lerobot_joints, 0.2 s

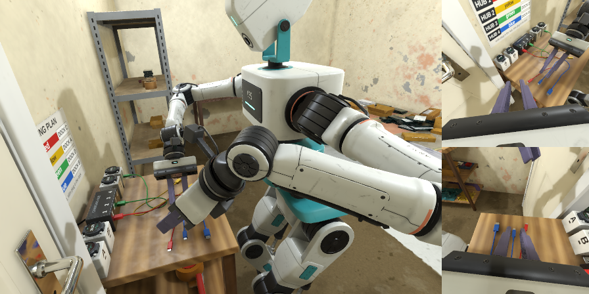R joints 85 23 -102 104 -86 30 -16, 397 133 60, -1 74 -67, 100 1 0, 25. L joints 126 105 -114 135 -84 59 -6, 408 298 182, 56 -43 -71, -61 -79 0, 25. Torso joints 311. Base. Camera 347 692 511, -13 -90 -41, -98 17 -7
{"right_j1.pos": 84.6, "right_j2.pos": 23.2, "right_j3.pos": -102.4, "right_j4.pos": 104.0, "right_j5.pos": -86.4, "right_j6.pos": 30.2, "right_j7.pos": -15.8, "right_grip.pos": 20, "left_j1.pos": 126.3, "left_j2.pos": 104.7, "left_j3.pos": -114.2, "left_j4.pos": 134.6, "left_j5.pos": -84.0, "left_j6.pos": 59.2, "left_j7.pos": -6.0, "left_grip.pos": 19, "t1.pos": 310.9, "forward.pos": 0.0, "left.pos": 0.0, "turn_left.pos": 0.0}

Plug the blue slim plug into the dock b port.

{"right_j1.pos": 83.2, "right_j2.pos": 22.5, "right_j3.pos": -102.3, "right_j4.pos": 103.1, "right_j5.pos": -86.2, "right_j6.pos": 30.1, "right_j7.pos": -17.8, "right_grip.pos": 20, "left_j1.pos": 126.2, "left_j2.pos": 104.8, "left_j3.pos": -114.3, "left_j4.pos": 134.6, "left_j5.pos": -84.0, "left_j6.pos": 59.1, "left_j7.pos": -6.1, "left_grip.pos": 19, "t1.pos": 311.5, "forward.pos": 0.0, "left.pos": 0.0, "turn_left.pos": 0.0}
